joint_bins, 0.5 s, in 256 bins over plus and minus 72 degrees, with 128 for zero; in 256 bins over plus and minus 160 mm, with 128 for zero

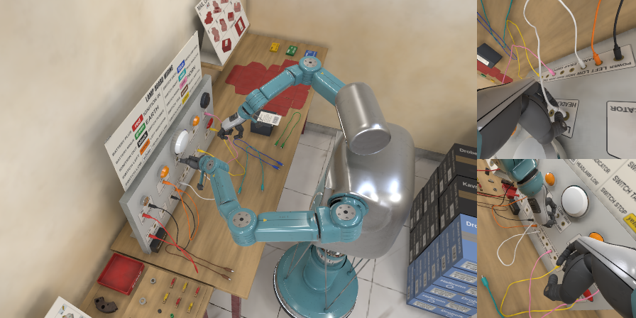R joints 103 40 -98 103 69 -58 46, 544 -125 248, 0 0 -100, 91 41 0, 12, tips 17 28 107, 18 66 107, 7 44 74. L joints 84 22 -90 78 36 -33 -73, 700 42 242, 100 -2 -7, 7 71 70, 1, tips 18 -35 106, 19 -56 108, 6 -45 63. Torso joints 353. Base. Camera 190 825 1329, 20 -61 -77, -95 -32 0

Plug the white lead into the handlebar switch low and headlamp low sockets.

128 128 128 127 128 128 127 32 128 128 128 128 128 128 128 128 128 129 126 126 121 133 132 124 0 128 128 128 128 128 128 128 128 128 128 128 128 128
